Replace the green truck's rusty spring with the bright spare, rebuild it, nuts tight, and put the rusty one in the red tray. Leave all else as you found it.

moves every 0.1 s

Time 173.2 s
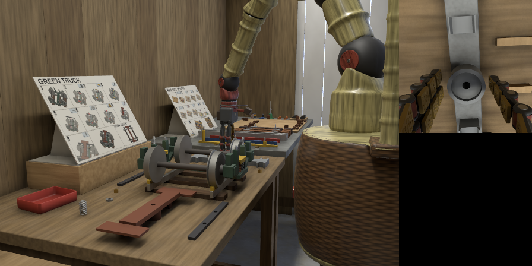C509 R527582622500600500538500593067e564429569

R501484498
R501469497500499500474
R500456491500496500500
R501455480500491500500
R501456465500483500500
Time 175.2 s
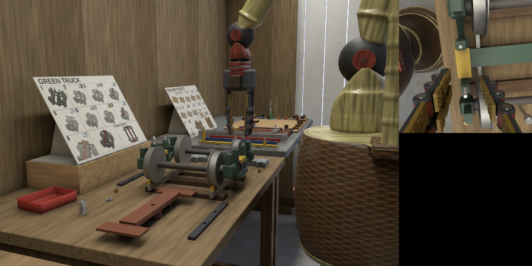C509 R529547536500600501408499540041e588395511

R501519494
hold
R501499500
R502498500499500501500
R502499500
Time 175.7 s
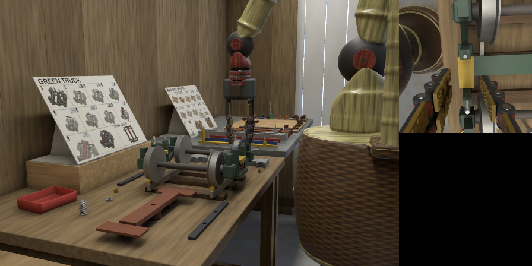C509 R529552535500600500407500537041e584397513

hold
hold
hold
hold
R501499502
hold
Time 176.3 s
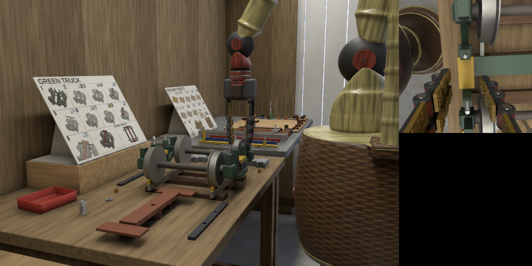C509 R529552535500600500407500537041e584397513

hold
hold
R502512500
R502526500
R501532500
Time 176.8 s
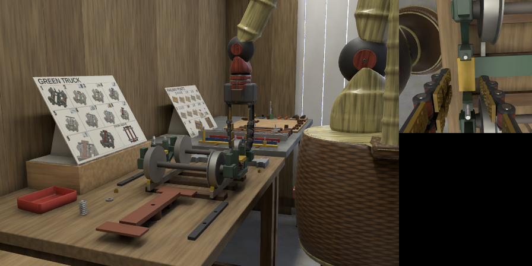C509 R529558535500600500407500537041e580399515

R500526501
R502515501
hold
hold
R501498500501500500478
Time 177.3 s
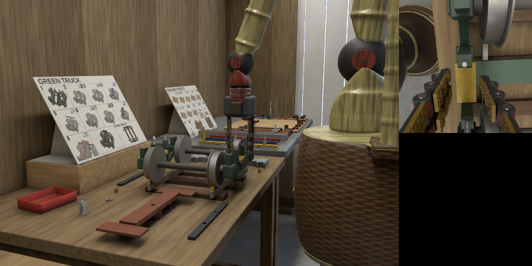C509 R529565535500600500407500537041e574403517

hold
R500499500500500500500
hold
hold
hold
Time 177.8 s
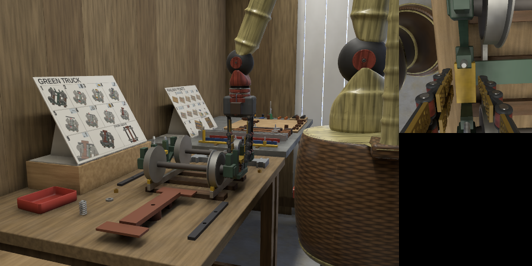C509 R529565535500600500407500537034e574403517

hold
hold
hold
hold
hold
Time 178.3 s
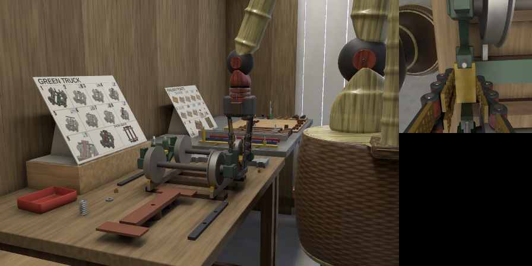C509 R529565535500600500407500537028e574403517

hold
R501497500
R501487500
R501475501
R502466501
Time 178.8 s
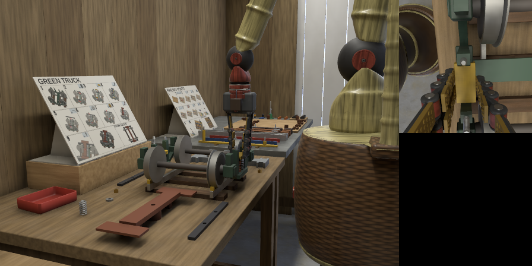C509 R529561535500600500407500537028e578401516

R502466500
R501477500
hold
R501499501
hold
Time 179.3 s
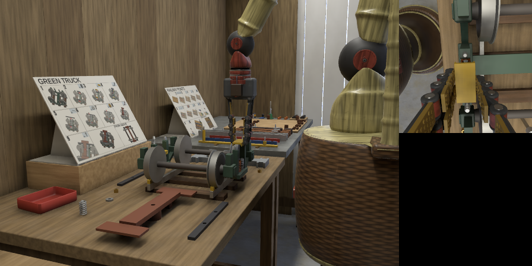C509 R529552535500600500407500537028e584397513

hold
R502486500
R500474501
R492468504
R483474508
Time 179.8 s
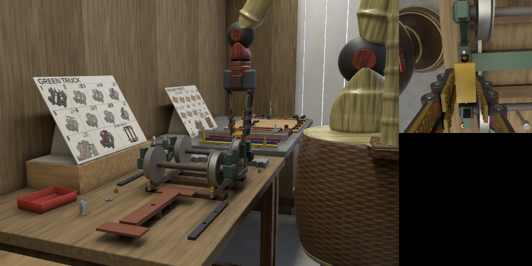C509 R528544536499600500407499537028e590394510

R472489512
R466506515
R469528514
R475544511
R486554506
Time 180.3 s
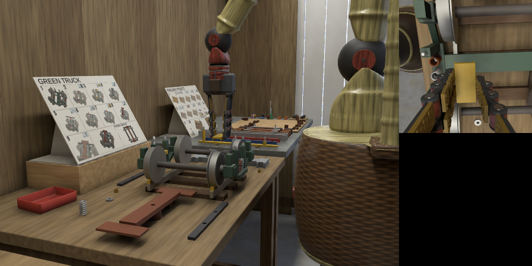C509 R513551542501600500407501537028e573400518

R493553503
R499542501
R501530500
R502518500
R502512500
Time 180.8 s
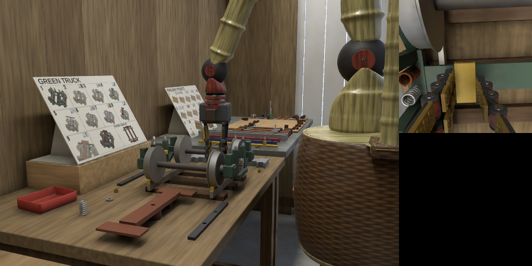C509 R511572543500600500407500537028e558411524

R501505501
hold
hold
R501500501500500500515
R501500500500500500514
hold
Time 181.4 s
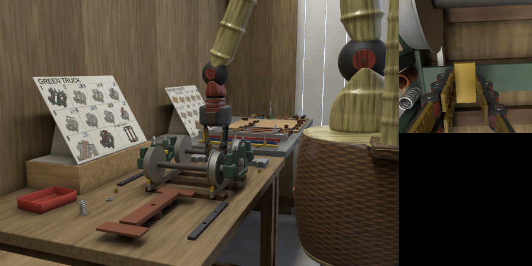C509 R511573543500600500407500537028e557412524

hold
hold
hold
hold
hold
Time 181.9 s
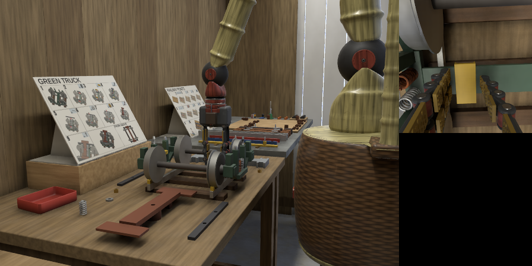C509 R511573543500600500407500537042e557412524

hold
hold
R501485501
R502470501500500500490
R504452499
R510445495500499500500
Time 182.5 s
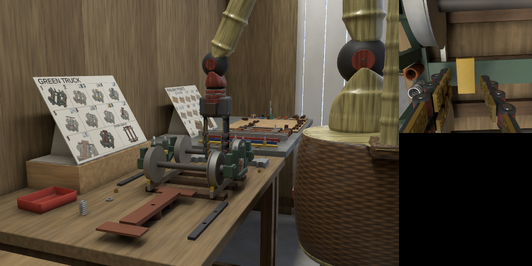C509 R511563542500600500407500537042e564406521

R519444489
R528454483500498499500
R533475479499497499500
R532496480
R525514485499498499500
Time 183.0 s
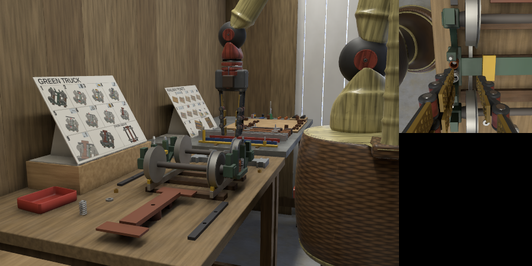C509 R524546534499600500406499534032e586395511

R515522491
R507517496
hold
hold
hold
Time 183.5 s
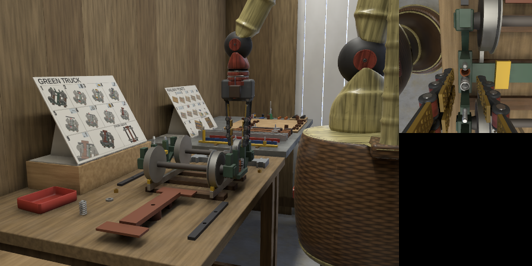C509 R527553532500600500406500533032e583397512

hold
R501510501
R501522501
R502530500
R501528500
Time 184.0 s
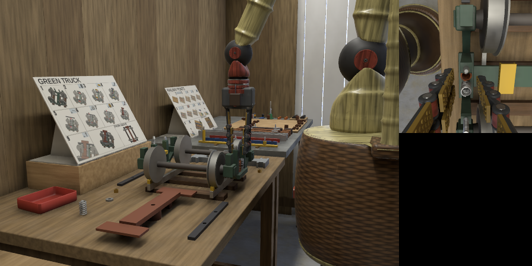C509 R527560532500600500406500533032e577400514

R502525500
R502520500
R501511500
hold
hold
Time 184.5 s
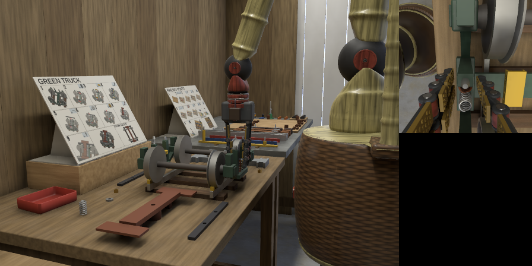C509 R527569532500600500406500533032e570405517

R502498501500500501481
hold
hold
hold
R501499500
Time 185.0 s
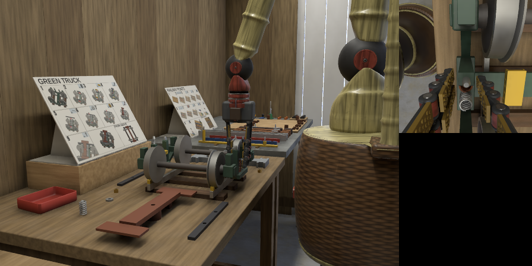C509 R527569532499600500406499533030e570405517

hold
hold
hold
hold
R502499501500500500492
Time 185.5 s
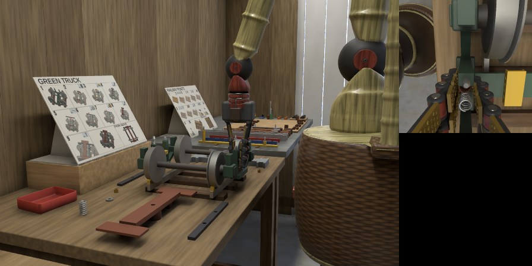C509 R527569532499600500406499533017e570405517

hold
hold
R501497500
R501491500
R502482500
R502473501
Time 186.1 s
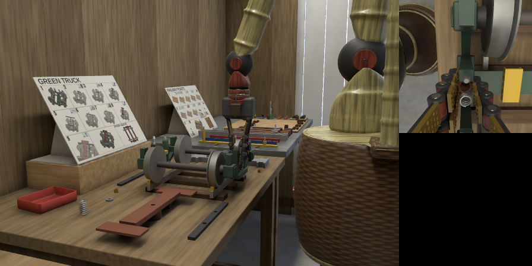C509 R528565532499600500406499533017e573403516

R501468501
R501469500
R500473500
R501483501
hold
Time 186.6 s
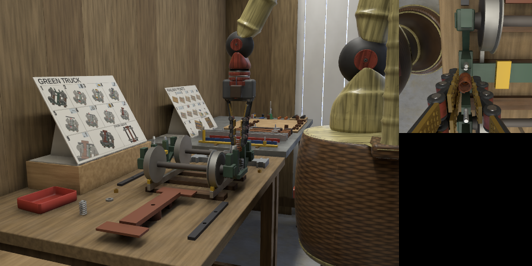C509 R528553532499600500406499533017e584397512

hold
hold
R501498500
hold
hold
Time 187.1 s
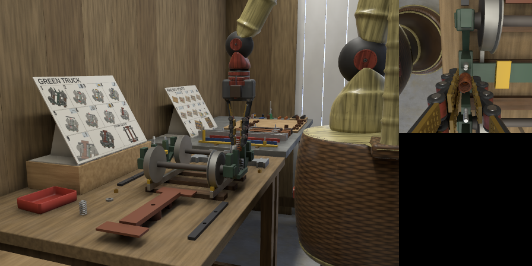C509 R528553532499600500406499533017e584397512

R501498500
hold
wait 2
R500483500
R497467499500502500500
R483456495500506500500
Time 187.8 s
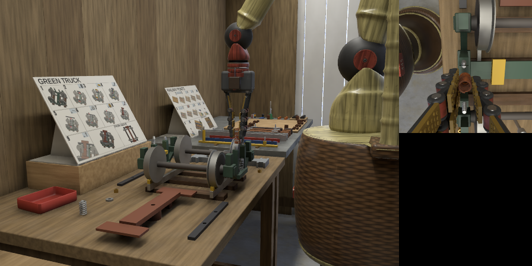C509 R526545531499600500406499535017e589395510

R469457490500510499500
R452465485499514499500
R442476482499517500504
R437487480499518500500
R436494479499519501500
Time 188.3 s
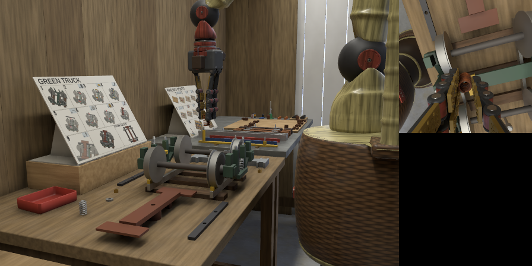C509 R500532523501600500419500558017e581394508

R438503479499519501500
R439510480500519501500
R440518480500518502500
R441525481500517502500
R446535482499516502500
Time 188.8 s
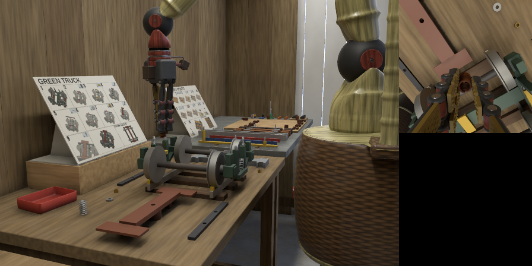C509 R469540513501600501441500581017e554404507

R451542484499515501500
R458551486500513502500
R465557489500511502500
R476562492500508502500
R486562495499505502500
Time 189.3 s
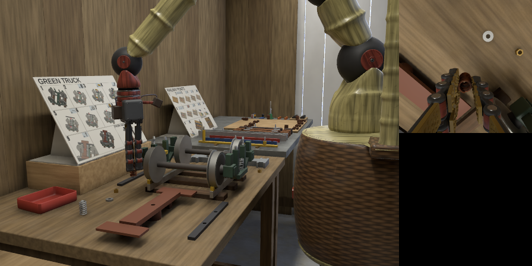C509 R450568507501600500457500590017e529425505

R494553497
R499539499500501501500
R500524500
R502515501
R502507501
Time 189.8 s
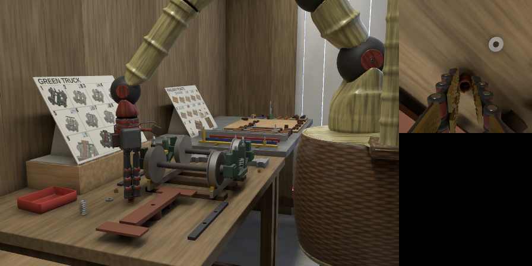C509 R449584506501600500458500591017e521437505

hold
hold
R501499501
R501498501500500500514
hold
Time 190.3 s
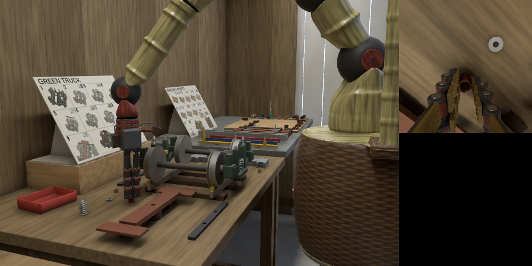C509 R449584506500600500458500591017e521437505

hold
hold
hold
hold
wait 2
R501486500
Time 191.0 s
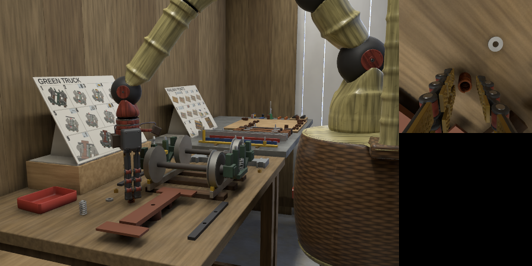C509 R449584506500600500458500591031e521437505

R501475500
R496469496500496501500
R492475491500491500500
R480480483500482500500
R471485476500475499500
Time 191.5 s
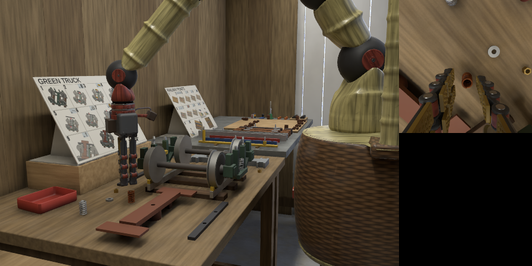C509 R445573503500600500447500585031e523432503

R465491471500470500500
R464496470500469500500
R465502471500470500500
R468505473499472500500
R475509478499477501500
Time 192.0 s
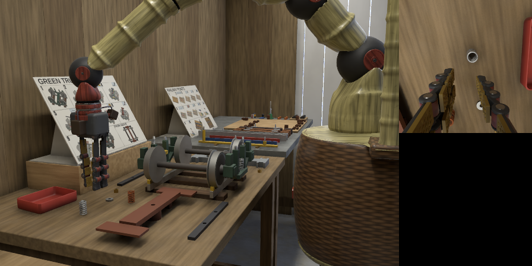C509 R427572488501600500412501548031e514444496

R482509485499483501500
R492505492500491501500
R498500497
R501497500
hold
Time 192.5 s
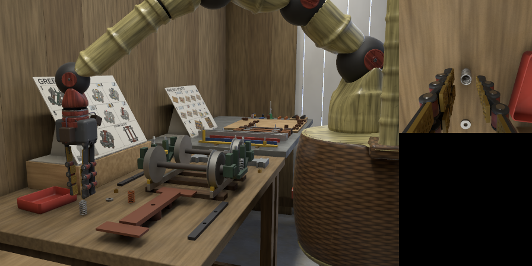C509 R422575484501600500406500533031e511449493

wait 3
R501498501
hold
hold
R503507502
R503517504
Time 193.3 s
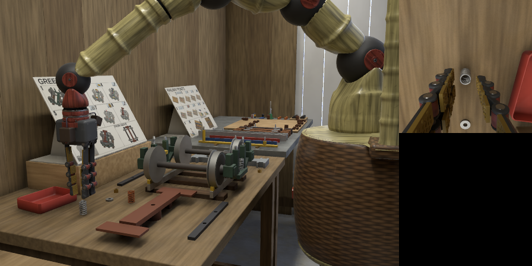C509 R421576484500600500406500533031e510449493

R503521503
R501517501
R502509500
hold
hold
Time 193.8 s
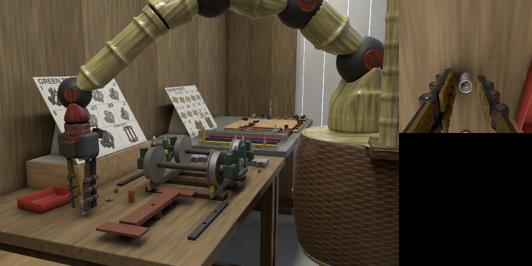C509 R422584485500600500406500533031e509454494

R502497501500500501481
hold
hold
hold
hold
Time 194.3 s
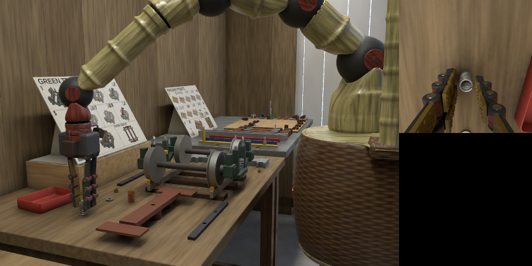C509 R422584485500600500406500533022e509454494

hold
hold
hold
R501498500499500500492
hold
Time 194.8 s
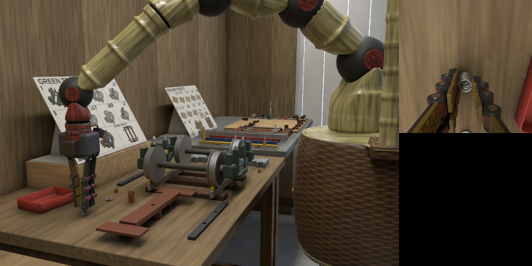C509 R422584485500600500406500533018e509454494

R501497501
R502492501
R502486500
R501481500
R502481500
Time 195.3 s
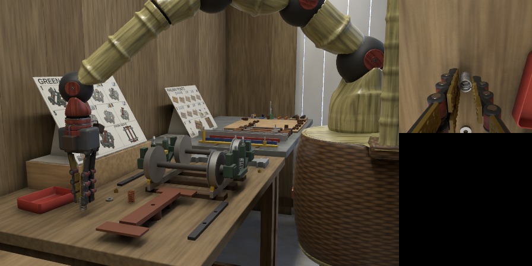C509 R422580485500600500406500533017e510451494

R501486501
R501493501
hold
hold
hold
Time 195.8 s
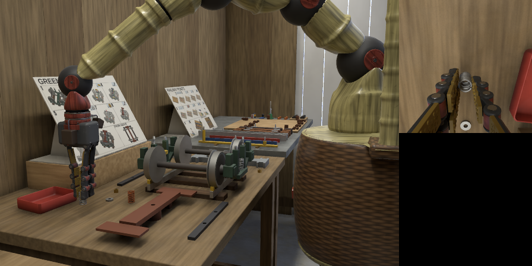C509 R422577485500600500406500533017e511449494

hold
hold
R502497500
hold
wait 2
R515492507
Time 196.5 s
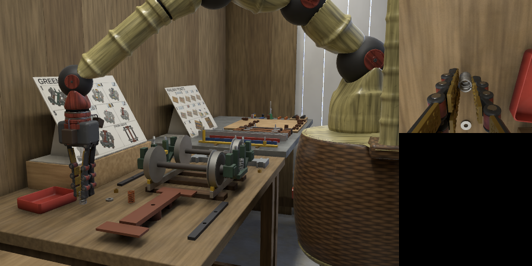C509 R422577485500600500406500533017e511449494

R530485513
R547476521
R556472525
R560472528
R561473528
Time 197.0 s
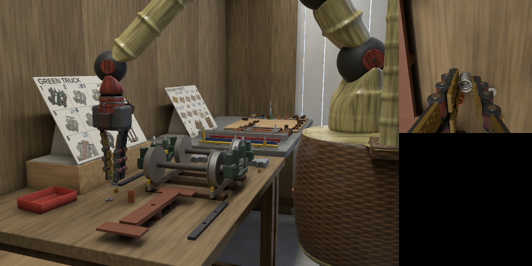C509 R444567494498600499406498533017e526429499

R561474528
R562474528
R562474529
R562474529
R563476529
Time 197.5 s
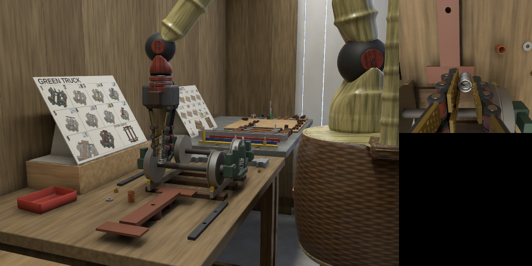C509 R475554508498600499406499533017e550409506

R563476528
R563477529
R563478529
R563480530
R563483529
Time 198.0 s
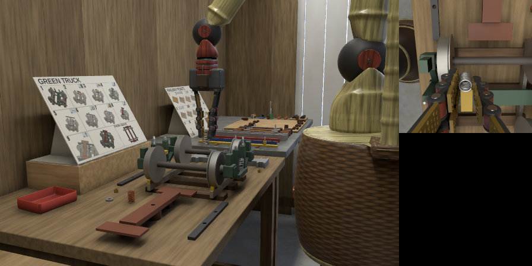C509 R506544522498600499406499533017e577397509

R559489527
R551496523
R534507516
R517518509
R506526504
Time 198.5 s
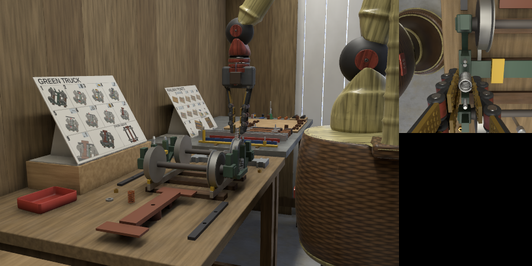C509 R527545531499600499406499534017e590395510

R501527502
R501517500
hold
hold
hold
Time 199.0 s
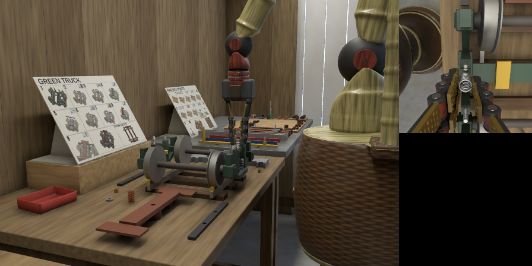C509 R527553532500600500406500533017e584397512

hold
hold
R501499501
R500500501
hold
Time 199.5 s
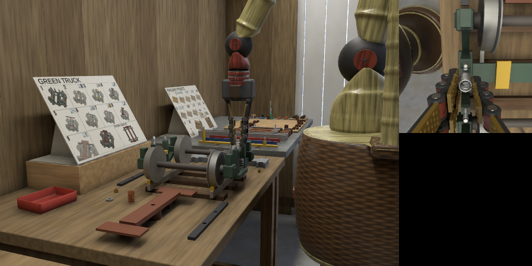C509 R527553532500600500406500533017e584397512

hold
hold
R501499501
R501501501
R501505500
R501511498
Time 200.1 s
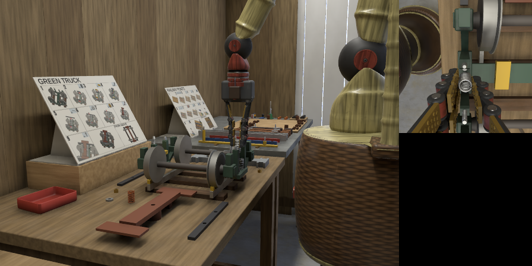C509 R527554532500600500406500533017e582398512

R501516498
R501520499
R501518501
R502515501
R501510502501500501500
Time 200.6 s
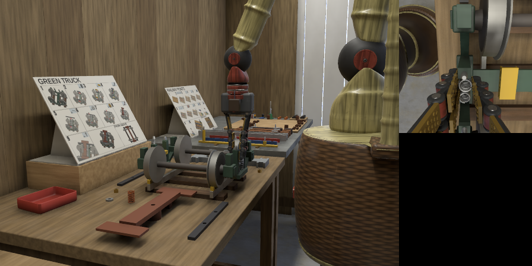C509 R527563531500600500406500533017e574402515

R502509502
R501508502
R501507502
R501507501
R501507501
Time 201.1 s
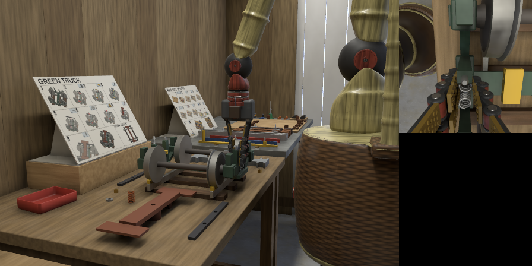C509 R527568532500600500406500533017e570405517

hold
hold
R500502501500500500515
R500502501500500500514
hold
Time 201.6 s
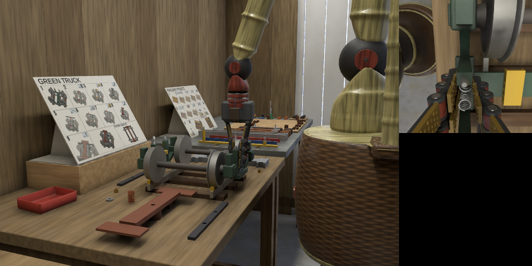C509 R527569532500600500406500533017e569405517

hold
R501500500
hold
hold
hold
